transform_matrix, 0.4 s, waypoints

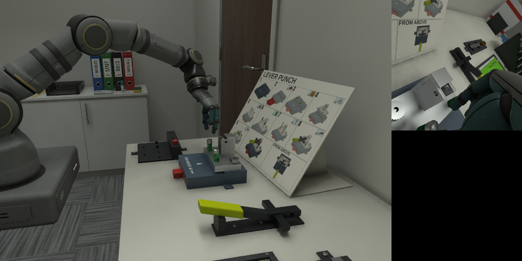R 564 117 127, -1 -4 -100, 24 -97 3, 18, tips 13 18 104, 13 61 105, 5 37 63. Base. Camera 365 -678 385, 18 93 -31, 98 -20 -1
matrix: 0.970 0.245 -0.012 0.564 0.244 -0.969 -0.038 0.117 -0.021 0.034 -0.999 0.127; gripper: 0.018; thumb: 0.013 0.018 0.104; index: 0.013 0.061 0.105; middle: 0.005 0.037 0.063
base: 0.000 0.000 0.000

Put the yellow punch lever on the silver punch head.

gripper: 0.081; thumb: 0.012 -0.011 0.103; index: 0.017 0.089 0.104; middle: 0.003 0.084 0.106
